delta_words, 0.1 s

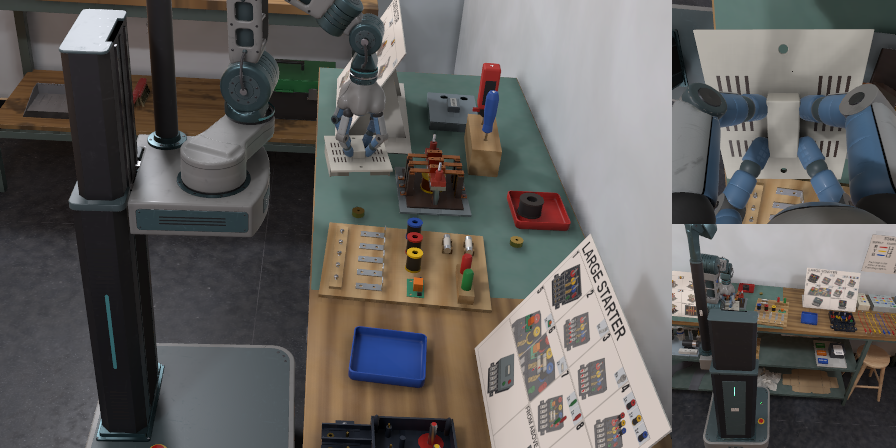R 101 908 1685, 0 100 0, 78 0 -63, 39, tips 0 -30 157, 28 0 157, 0 29 157, -30 0 157. Base. Camera 1017, 3 55 83, 100 -6 0

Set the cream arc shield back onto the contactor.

R right 12 up 38 near 1 ccw 24 close 15t500513495i479500490m500479490r523500490 B500500500
